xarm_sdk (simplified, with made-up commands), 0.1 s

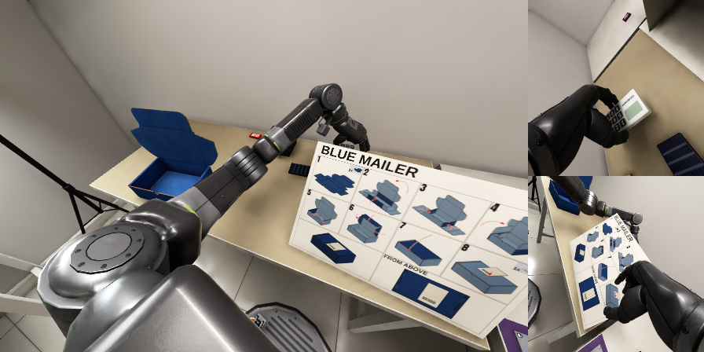R 341 -232 1016, 10 20 -97, 48 85 22, 32, tips 15 14 125, 15 79 126, 6 43 75, -10 40 66, -22 39 60. L 656 139 897, 19 4 -98, -26 96 -1, 53, tips 16 -14 124, 23 -82 125, 6 -81 125, -10 -43 56, -22 -42 51. Base. Head 38 42. Camera 111 50 1314, 51 46 -73, 61 -79 -7
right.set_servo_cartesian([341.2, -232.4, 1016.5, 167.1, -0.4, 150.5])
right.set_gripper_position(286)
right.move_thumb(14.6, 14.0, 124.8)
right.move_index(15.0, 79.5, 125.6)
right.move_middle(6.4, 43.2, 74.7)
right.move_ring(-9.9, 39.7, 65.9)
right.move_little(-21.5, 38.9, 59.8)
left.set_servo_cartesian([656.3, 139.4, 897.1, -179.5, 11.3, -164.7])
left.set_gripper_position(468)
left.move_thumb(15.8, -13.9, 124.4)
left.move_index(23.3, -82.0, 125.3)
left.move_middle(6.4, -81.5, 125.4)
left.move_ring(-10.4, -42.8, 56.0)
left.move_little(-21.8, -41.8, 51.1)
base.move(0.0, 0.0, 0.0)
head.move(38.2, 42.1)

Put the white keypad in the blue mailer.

right.set_servo_cartesian([340.8, -231.9, 1016.7, 167.2, -0.3, 150.5])
right.set_gripper_position(287)
right.move_thumb(14.8, 14.7, 124.8)
right.move_index(15.1, 79.3, 125.6)
right.move_middle(6.4, 43.2, 74.6)
right.move_ring(-10.0, 40.0, 65.4)
right.move_little(-21.4, 39.7, 59.1)
left.set_servo_cartesian([630.2, 176.4, 917.1, -179.4, 10.8, -163.1])
left.set_gripper_position(331)
left.move_thumb(16.8, -32.9, 121.4)
left.move_index(22.6, -71.7, 124.3)
left.move_middle(6.3, -72.3, 124.0)
left.move_ring(-10.6, -43.1, 55.8)
left.move_little(-21.1, -40.9, 51.8)
base.move(0.0, -0.1, 0.0)
head.move(38.0, 42.1)
